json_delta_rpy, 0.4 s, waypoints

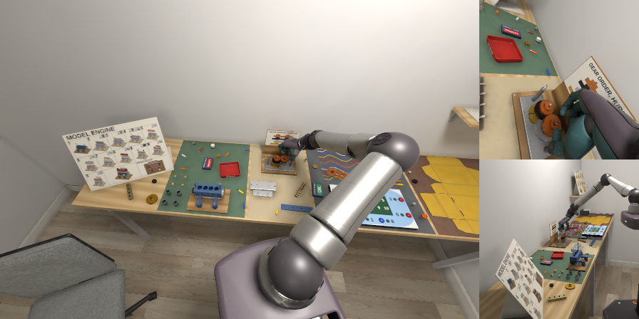R 580 -267 107, 1 1 -100, 91 42 2, 14, tips 17 27 106, 17 68 107, 6 44 75, -10 40 66, -21 39 60. Base. Camera 17 132 879, 61 -16 -78, -25 -97 0

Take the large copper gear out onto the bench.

{"arm": {"position": {"x": 7.4, "y": -0.8, "z": -28.5}, "rotation": {"roll": -0.1, "pitch": -0.4, "yaw": 1.0}, "grip": 0.15, "thumb": {"thumb_x": 0.0, "thumb_y": -0.1, "thumb_z": 0.0}, "index": {"index_x": 0.0, "index_y": 0.2, "index_z": -0.2}, "middle": {"middle_x": 0.0, "middle_y": 0.0, "middle_z": 0.2}, "ring": {"ring_x": 0.1, "ring_y": 0.0, "ring_z": -0.5}, "little": {"little_x": 0.2, "little_y": 0.0, "little_z": 0.0}}}
